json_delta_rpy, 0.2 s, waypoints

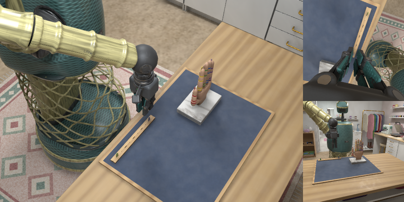R 567 -300 163, 1 2 -100, -99 17 0, 13. Camera 912 -982 1168, -26 56 -79, 90 43 1

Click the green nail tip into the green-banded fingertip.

{"arm": {"position": {"x": -17.5, "y": -53.3, "z": -34.0}, "rotation": {"roll": -0.6, "pitch": 0.1, "yaw": 0.0}}}
